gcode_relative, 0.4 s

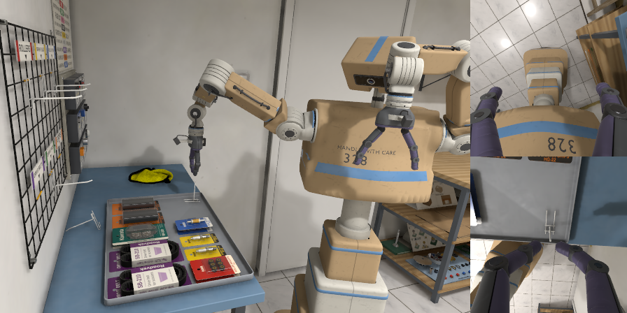R -73 -632 141, 1 -2 -100, -89 -45 -1, 18, tips 0 -18 146, 0 17 147. L 281 -43 339, 0 0 -100, 0 -100 0, 126, tips 0 75 146, 0 -74 147. Base. Camera 1131 -385 566, -96 -7 -28, -9 99 7

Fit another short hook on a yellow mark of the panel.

T1 G91 G1 X-4.7 Y2.5 Z-4.7 A0.6 B0.1 C-0.2 S18.6
